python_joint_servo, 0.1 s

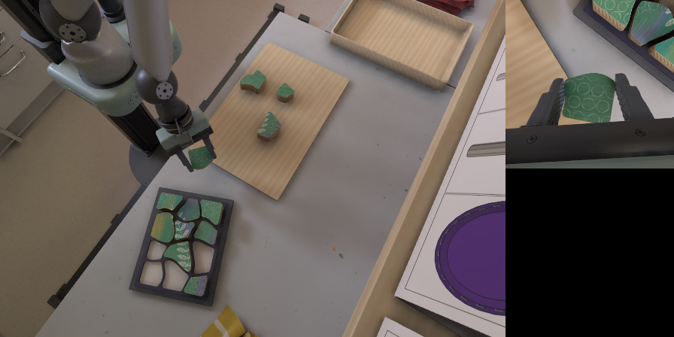R joints -46 33 -63 144 104 22 99, 414 -92 95, 36 -17 -92, -44 -90 0, 54. Torso joints 527. Camera 673 -229 758, -20 26 -94, 85 53 -3
arm.servo_j([-0.796, 0.572, -1.091, 2.519, 1.816, 0.382, 1.727])
arm.gripper.move(0.054)
torso.move(0.527)

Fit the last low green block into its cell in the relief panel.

arm.servo_j([-0.619, 0.623, -1.102, 2.459, 1.735, 0.547, 1.519])
arm.gripper.move(0.041)
